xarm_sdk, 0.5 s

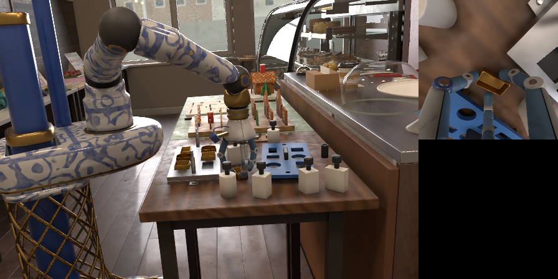R 338 -299 26, 0 1 -100, 30 95 1, 44, tips 0 -28 147, 27 15 147, -27 16 146. Base. Camera -184 -1176 411, 42 86 -27, 89 -46 -7
arm.set_servo_cartesian([337.7, -299.2, 25.7, 179.7, 0.0, 162.7])
arm.set_gripper_position(262)
arm.move_thumb(0.0, -27.7, 147.0)
arm.move_index(26.7, 15.0, 146.6)
arm.move_middle(-27.0, 15.8, 146.5)
base.move(0.0, 0.0, 0.0)

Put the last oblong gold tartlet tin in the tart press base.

arm.set_servo_cartesian([337.8, -299.0, 23.1, 179.7, 0.1, 162.7])
arm.set_gripper_position(101)
arm.move_thumb(0.0, -17.9, 147.0)
arm.move_index(20.4, 11.8, 146.6)
arm.move_middle(-21.8, 12.0, 146.5)
base.move(0.1, -0.1, 0.0)
